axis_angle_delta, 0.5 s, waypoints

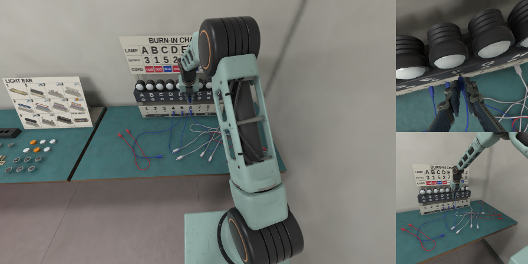R 701 130 171, 41 -1 -91, -2 -100 0, 11. Camera -4 130 708, 64 -4 -77, -6 -100 0

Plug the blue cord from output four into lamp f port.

position: 1.3 -0.1 0.0; rotation: 0.01 -1.00 0.01 0.5; gripper: 0.6
